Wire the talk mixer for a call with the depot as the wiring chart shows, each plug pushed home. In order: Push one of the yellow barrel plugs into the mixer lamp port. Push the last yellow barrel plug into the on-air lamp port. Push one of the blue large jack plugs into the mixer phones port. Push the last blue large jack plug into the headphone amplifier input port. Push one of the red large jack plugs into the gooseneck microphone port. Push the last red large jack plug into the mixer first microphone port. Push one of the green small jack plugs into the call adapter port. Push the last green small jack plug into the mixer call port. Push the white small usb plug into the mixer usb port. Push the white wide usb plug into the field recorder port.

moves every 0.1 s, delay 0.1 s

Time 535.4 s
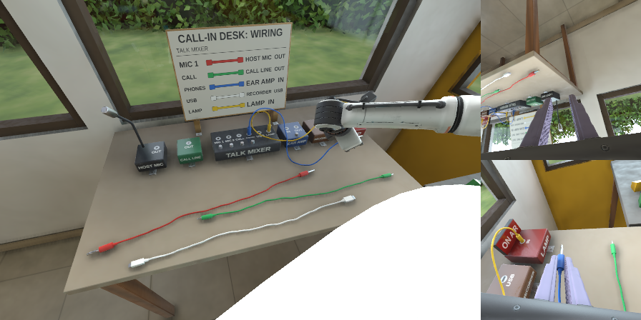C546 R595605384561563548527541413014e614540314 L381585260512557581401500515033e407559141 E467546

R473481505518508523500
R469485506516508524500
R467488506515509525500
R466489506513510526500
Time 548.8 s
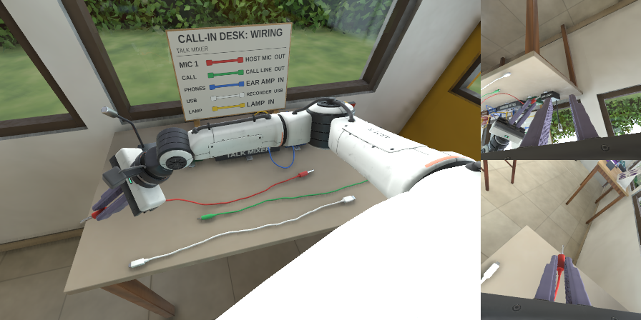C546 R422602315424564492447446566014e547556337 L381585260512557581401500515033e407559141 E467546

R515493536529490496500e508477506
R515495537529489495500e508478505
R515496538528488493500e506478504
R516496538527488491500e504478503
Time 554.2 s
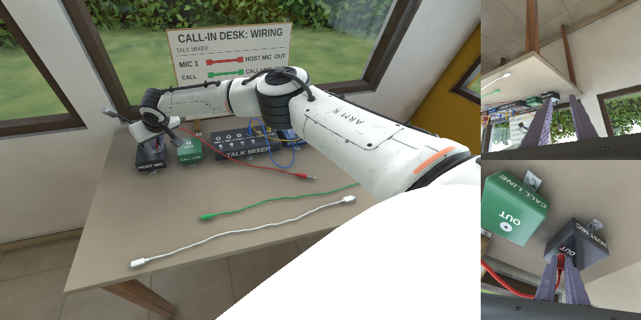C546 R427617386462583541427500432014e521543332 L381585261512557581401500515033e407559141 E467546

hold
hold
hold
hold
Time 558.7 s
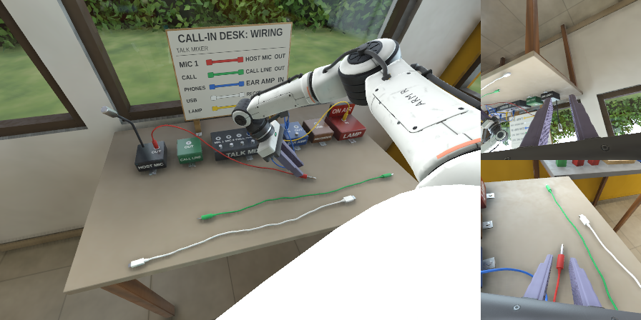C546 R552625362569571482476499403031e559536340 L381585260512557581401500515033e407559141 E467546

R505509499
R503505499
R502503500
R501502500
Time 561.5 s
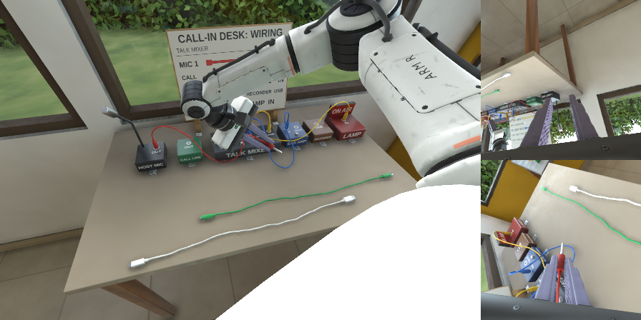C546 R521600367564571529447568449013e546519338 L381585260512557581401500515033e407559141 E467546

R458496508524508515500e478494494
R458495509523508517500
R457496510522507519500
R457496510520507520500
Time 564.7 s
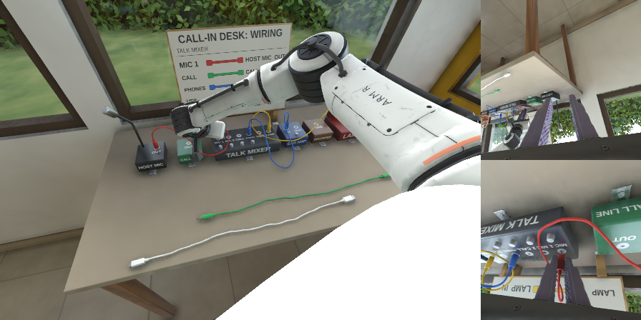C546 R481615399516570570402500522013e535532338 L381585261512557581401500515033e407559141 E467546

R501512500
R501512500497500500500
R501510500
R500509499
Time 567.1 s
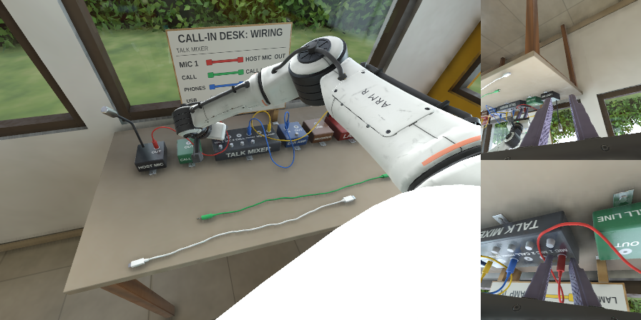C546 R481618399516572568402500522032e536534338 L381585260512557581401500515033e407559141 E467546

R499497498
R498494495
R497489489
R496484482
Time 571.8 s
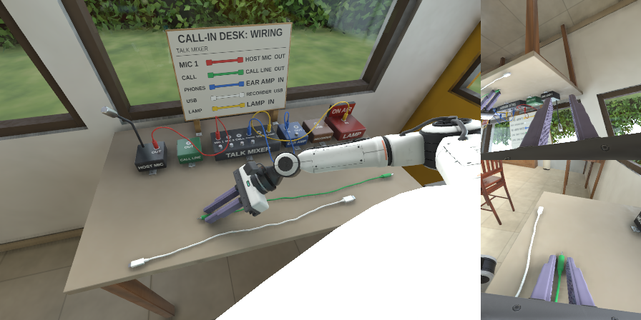C546 R478629324421557479475500597020e599560323 L381585261512557581401500515033e407559141 E467546

hold
hold
hold
hold
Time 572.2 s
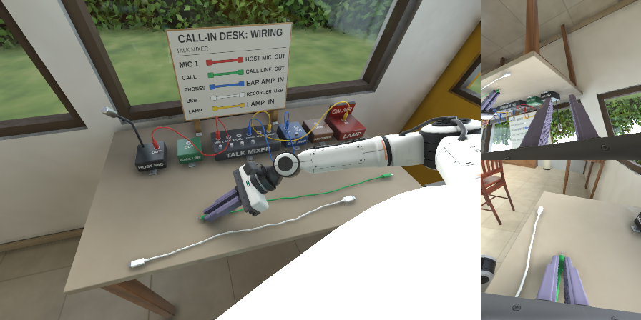C546 R478629324421557479475500597011e599560323 L381585260512557581401500515033e407559141 E467546

hold
R500494500
R500484500501500500500
R499470501505499500500
R499461502510498501500
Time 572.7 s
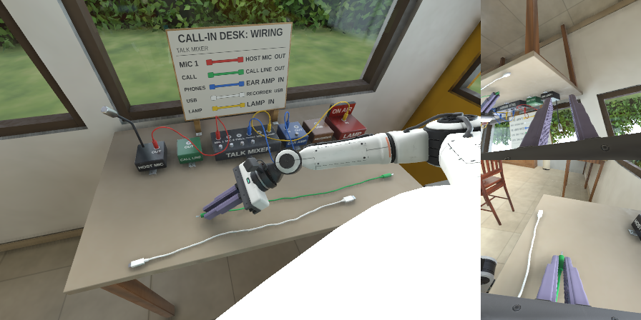C546 R478622324421558481474497597011e601556323 L381585260512557581401500515033e407559140 E467546

R497460506517498501500
R494463510524497500500
R492468516528496498500
R490474521530495496500
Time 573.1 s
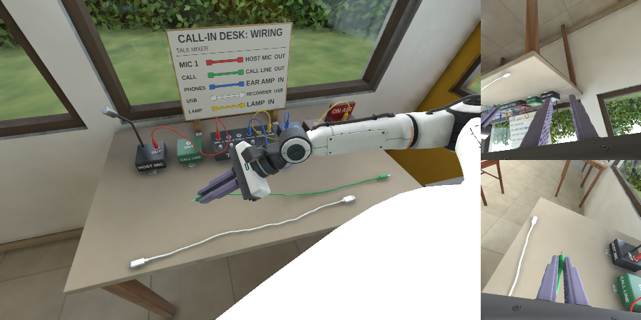C546 R477608327421562495470470591011e603550323 L381585260512557581401500515033e407559141 E467546

R487480526530495494500
R486484531529495492500
R486488533527494490500
R486490533526494488500
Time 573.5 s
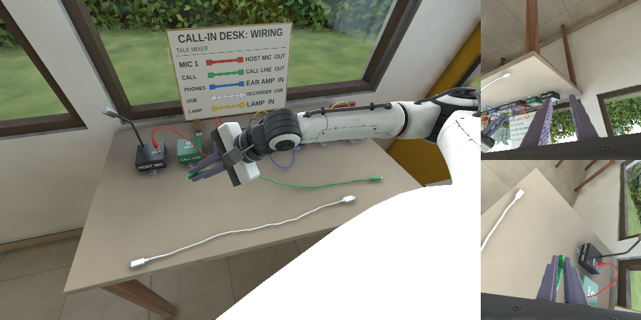C546 R471599339427567517459438566011e596550328 L381585260512557581401500515033e407559141 E467546

R485491534526494486500
R485492534524493484500
R486493535522492482500
R487493535520492481500
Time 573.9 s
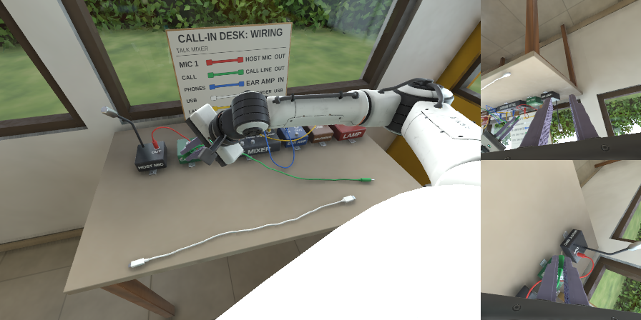C546 R464595354440571536438430535011e582549335 L381585260512557581401500515033e407559141 E467546

R488493536518491480500e462483511
R489494536517490478500
R490495537515490478500
R491496538513490477500
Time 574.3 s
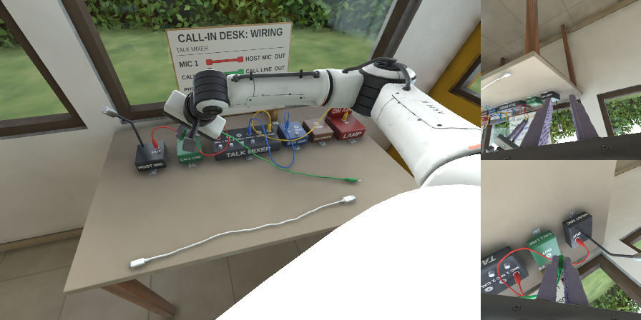C546 R459592370457576549415448507011e565543340 L381585260512558581401500515033e407559141 E467546

R492498539510489476500
R493501538508489476500
R495513532506489478500e463491497
R497526524504490480500
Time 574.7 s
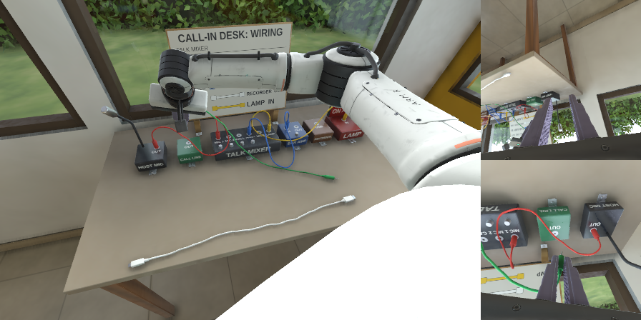C546 R455593387477581555403482486011e547537340 L381585260512558581401500515033e407559141 E467546

R498533513503493487500
R500536502501496494500
R501528499501498498500
R501517499
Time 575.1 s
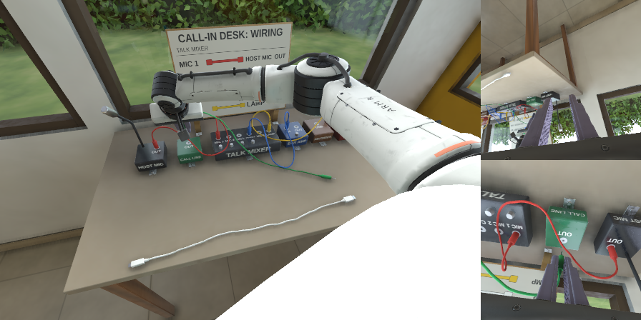C546 R455607392487582556403500477011e537540338 L381585260512557581401500515033e407559140 E467546

R500508499
hold
hold
R500504500499500500500
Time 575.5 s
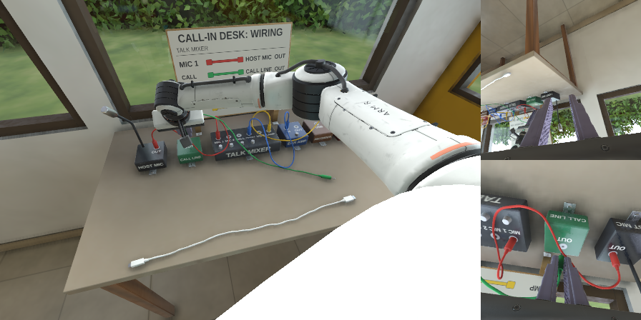C546 R455610391486582556403500476011e537542338 L381585260512557581401500515033e407559141 E467546

R499508500499501500500
R499509500
R500507500
R502503502
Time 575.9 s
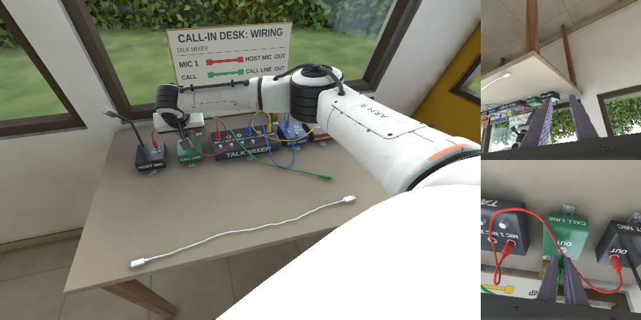C546 R455613392487582556403500477011e536543337 L381585260512557581401500515033e407559140 E467546

R505501504
R507500505
R508500505
R509500506
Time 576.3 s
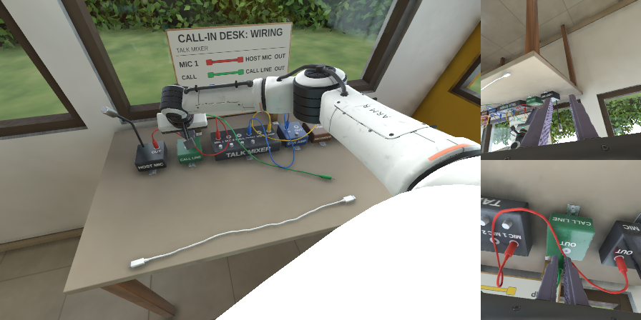C546 R457613393487582556403500477011e538544338 L381585260512557581401500515033e407559141 E467546

R508500505
R505500503
R501499501
R495497497
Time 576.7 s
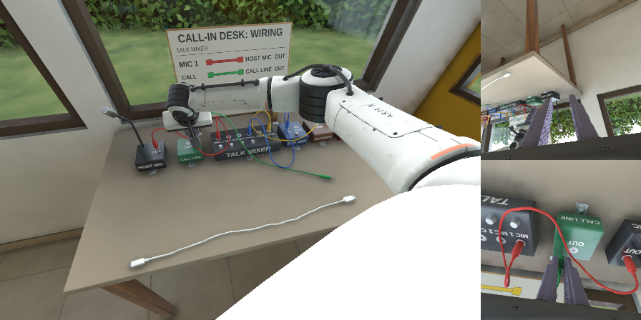C546 R460613395487582556403500477011e540544338 L381585260512557581401500515033e407559140 E467546

R490494494e490494499
R488493492
R489494492
R493496496
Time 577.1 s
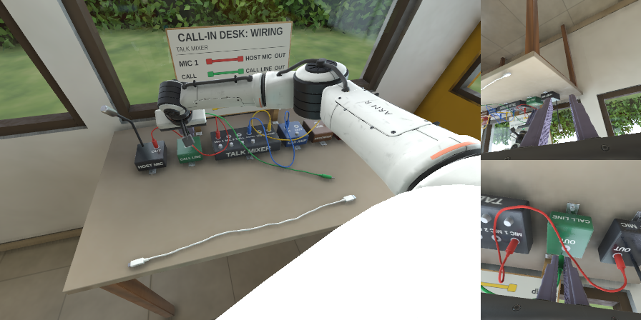C546 R456610392487582556403500477011e537542338 L381585260512557581401500515033e407559141 E467546

R498499499
hold
hold
R501503501
R502506502
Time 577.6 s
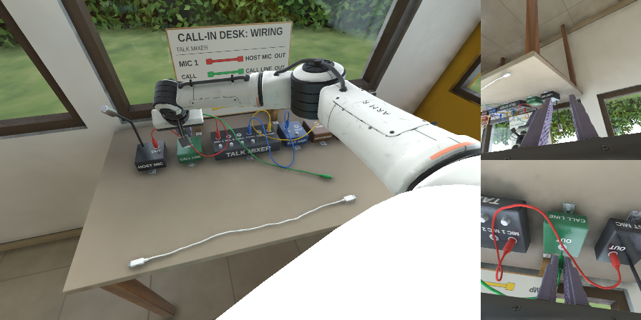C546 R455610392487582556403500477011e536542337 L381585260512557581401500515033e407559141 E467546

R502507502
R500505500
R496503496
R492502492
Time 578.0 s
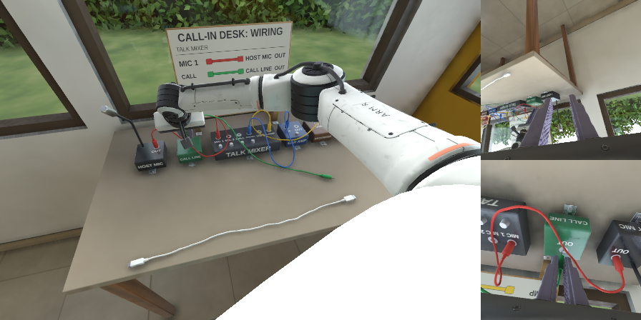C546 R455612392487582556403500477011e536543337 L381585260512557581401500515033e407559141 E467546

R490501490
R489500490
R489500490
R491500491
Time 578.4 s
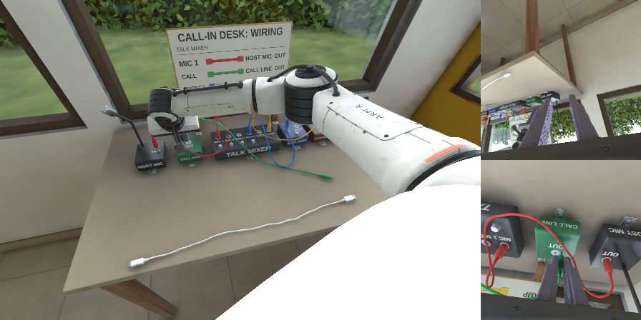C546 R450613388487582556403500477011e532544336 L381585260512557581401500515033e407559141 E467546

R494500495
R498499499
R506497506
R512494511
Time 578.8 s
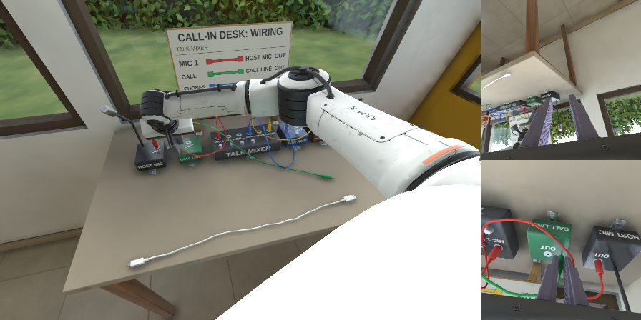C546 R448613386487582556403500477011e530544336 L381585260512557581401500515033e407559141 E467546

R514493513e514494504
R513494512e511493504
R508497507
hold
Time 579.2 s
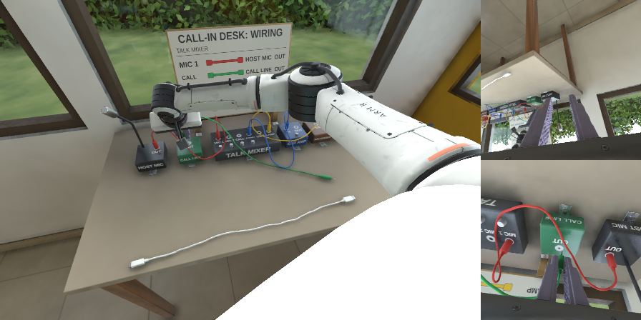C546 R454610391486582556403499477011e535542337 L381585260512557581401500515033e407559141 E467546

hold
hold
R500501500
R500506500
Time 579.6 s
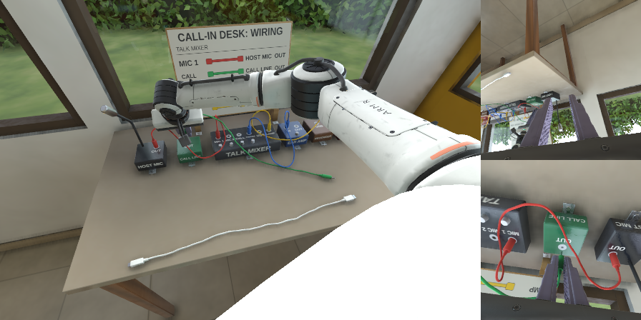C546 R455610392487582556403500477011e536541338 L381584260512557581401500515033e407559141 E467546

R500511500
R500511500
R500508500
R501508499
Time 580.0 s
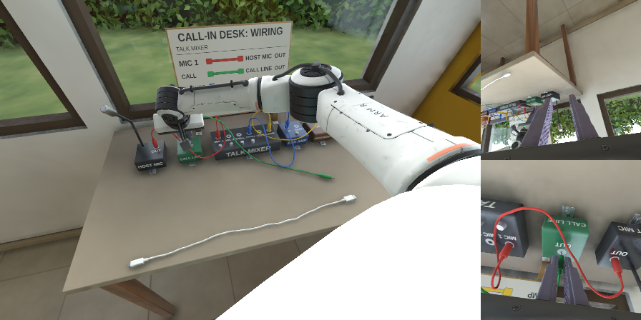C546 R455613392487582556403500477011e536543337 L381584260512557581401500515033e407559141 E467546

R501510499500500500500
R501511500
R500510500
R501511500
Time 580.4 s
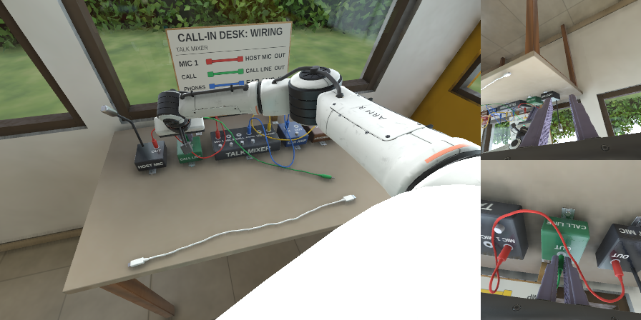C546 R454615392486581557403499477011e535544338 L381584261512557581401500515033e407559141 E467546

R501512499498500499500
R501514499
R501514499
R501512499497500500500
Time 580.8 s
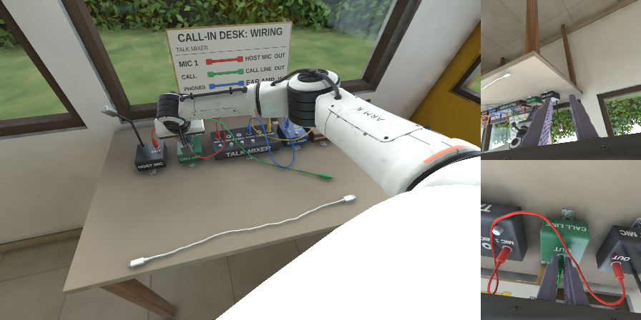C546 R454616392487581557403500477011e535545337 L381584261512557581401500515033e407559141 E467546

R501512499
R501514498497500499500
R501515498
hold
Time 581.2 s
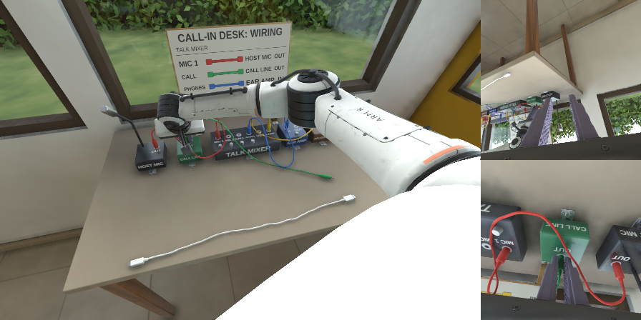C546 R454616392486581557403500477011e535545337 L381584261512557581401500515033e407559141 E467546

R501516498
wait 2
R501509499
R501504500
R501503500
hold
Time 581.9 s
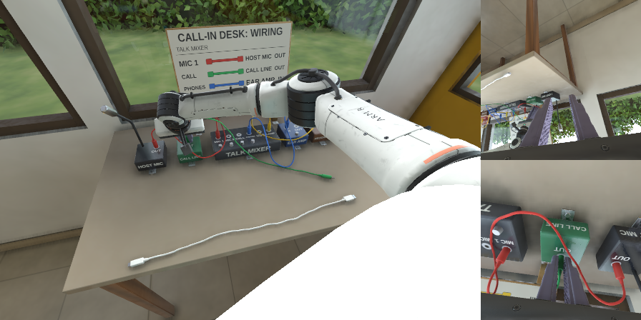C546 R454616392487582556403500477011e535545337 L381584260512557581401500515033e407559141 E467546

hold
R501502499499500500521
hold
hold
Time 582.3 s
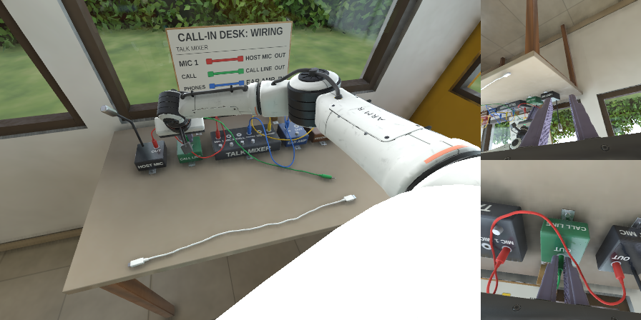C546 R455616392486582555403499477011e535545337 L381584260512557581401500515033e407559141 E467546

hold
R500501500
hold
R500498499
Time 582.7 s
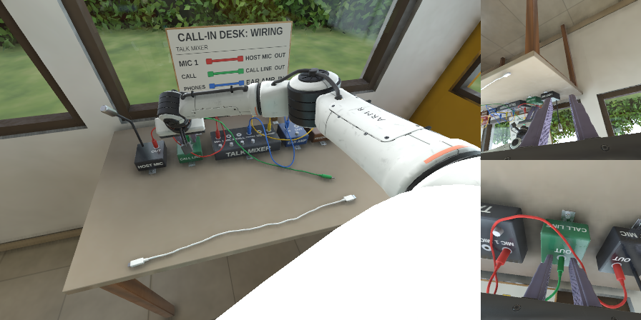C546 R455617391487583555403499477032e535545337 L381584260512557581401500515033e407559141 E467546

R501494497
R502488491
R504482484e509488503
R506478476500499498500e508485503
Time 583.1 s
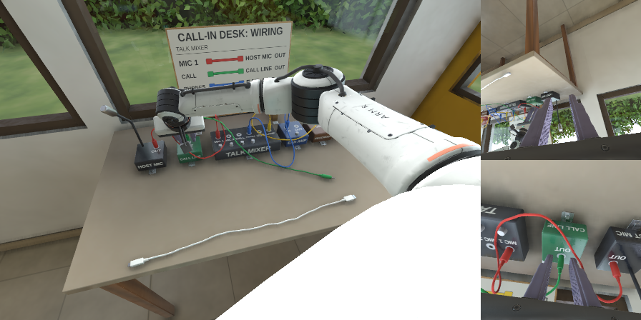C546 R455613388487583555403499477032e537544337 L381585260512557581401500515033e407559141 E467546

R508479468501497494500e504485502
R509485464503494487500e495484500
R511489467504491479500e481485496
R512491470502489473500
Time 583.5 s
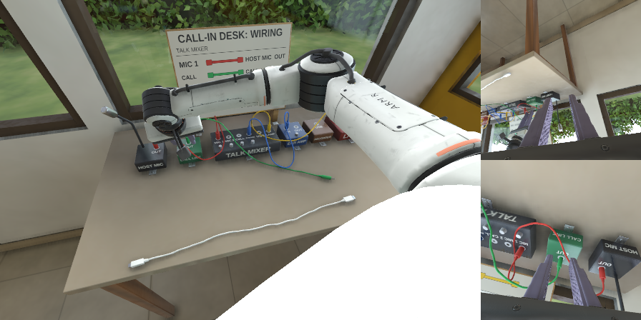C546 R459605375494582557405514471032e538537338 L381585260512557581401500515033e407559141 E467546

R515491474500489471500
R521493479497489471500
R525491485494489471500
R528490491491490472500
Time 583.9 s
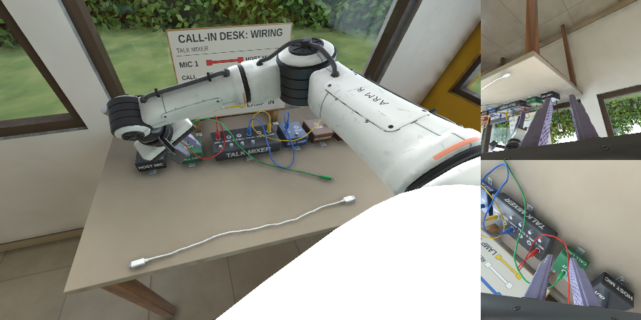C546 R469602364522579557430553452032e527532335 L381585260512557581401500515033e407559141 E467546

R529490496488490473500e490488495
R530491501486490474500e492483495
R529491505483491475500e492483494
R528491507480492477500e492486494
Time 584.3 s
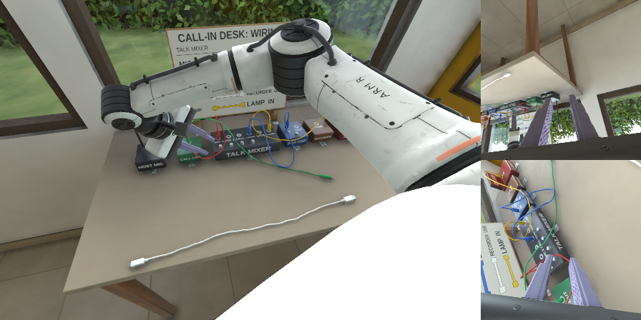C546 R480598363543577547459563434032e525527333 L381585260512557581401500515033e407560141 E467546

R527492508478492480500
R526492508477491482500
R527493508475491484500e495500498
R526493509474492487500e494500498
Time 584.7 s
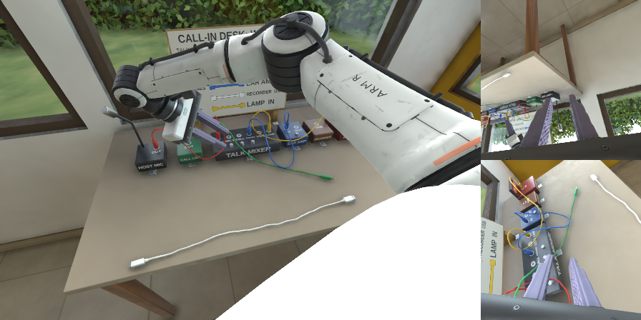C546 R492594367561574528486544412032e522525332 L381585260512557581401500515033e407559140 E467546

R526493509473493489500e495507499
R527494509474494492500
R528495509478495495500
R526495508486496498500e510499506
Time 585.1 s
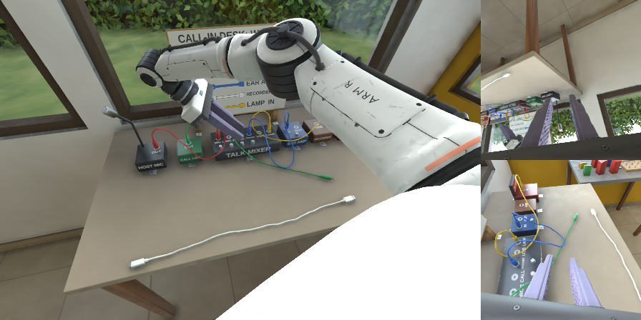C546 R504591371570571505499507400032e521527331 L381585260512557581401500515033e407559140 E467546

R521496506494498499500e515493505
R513497504
L500500500
hold
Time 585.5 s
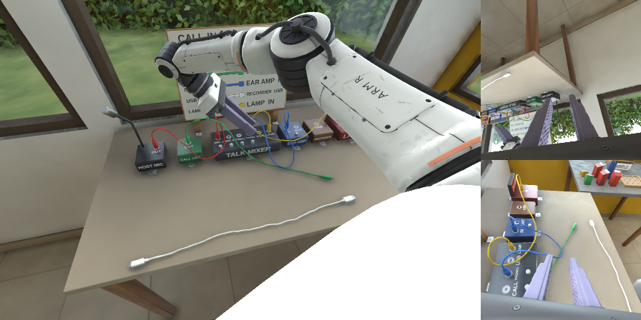C546 R512590373571571500502498400032e526526334 L381585260512557581401500515033e407559141 E467546

hold
B500500496
B500500484
B500500467
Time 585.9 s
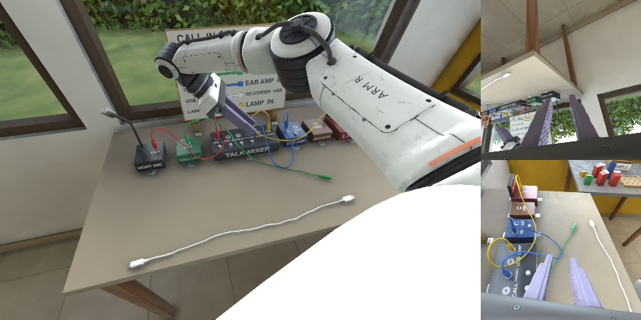C546 R512590373571571500502498400032e525526334 L381585261512557581401500515033e408559140 E467546

R502500500 L501500501 B500500451
L501500502 B500500441
R501500500 B500500436
R501500500 B500500437
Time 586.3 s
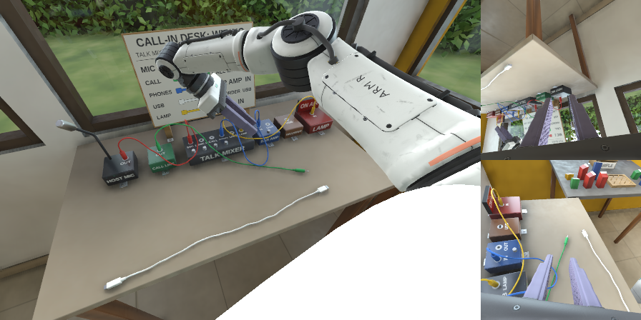C546 R512590373571571500502499400032e524525334 L381585261512557581401500515033e409559138 E467546

B500500442
B500500452
R499500500 B500500467
R498500500 B500500484
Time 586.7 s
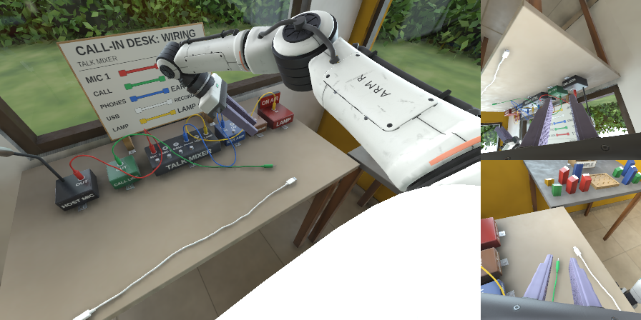C546 R512590373571571500502498400032e525525334 L381585261512558581401500515033e408559139 E467546

R497500500 L499500498
hold
hold
R501500500
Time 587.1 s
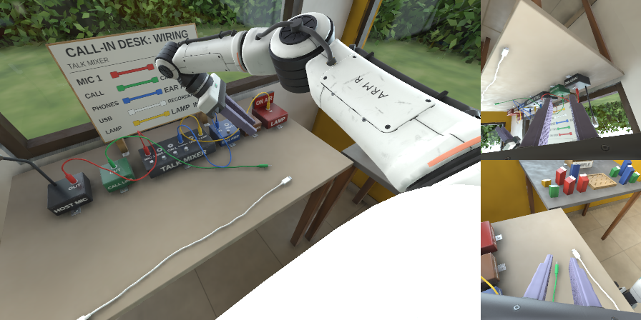C546 R512590373571571500502498400032e526526334 L381585260512557581401500515033e407559141 E467546

hold
hold
hold
E512501
E539505
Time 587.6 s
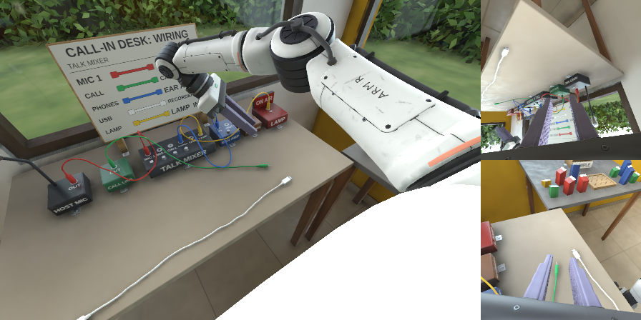C546 R512590373571571500502498400032e526526334 L381585261513557581401500515033e407559141 E467546

E570510
E590513
E589513
E566510
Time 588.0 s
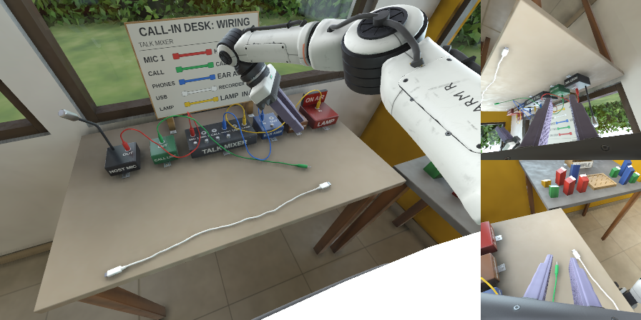C549 R552589365568571480473498404032e554525323 L394585295535557574410500543033e384559173 E484548

hold
hold
hold
hold
